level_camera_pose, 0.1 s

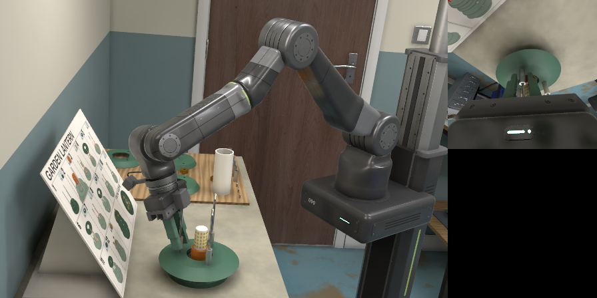R -44 589 1034, 34 93 -13, 37 -1 93, 21. Base. Camera 1478, 3 34 94, 100 -9 0
R489647509534593487537499593021 B500500500

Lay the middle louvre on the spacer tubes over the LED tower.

R489643508534593487537499593021
